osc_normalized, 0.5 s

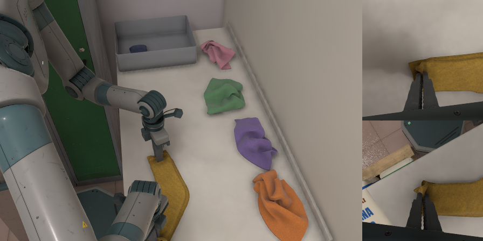R 306 -386 15, 3 3 -100, 71 71 5, 5. L 397 -99 16, 1 -4 -100, 15 -99 4, 4. Base. Camera 258 -855 1029, 20 65 -73, 95 -30 -1

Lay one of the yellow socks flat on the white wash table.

[0.000, 0.000, 0.000, 0.000, 0.000, 0.000, 0.93, 0.005, -0.017, 0.044, 0.058, 0.012, 0.005, 0.45, 0.000, 0.000, 0.000]
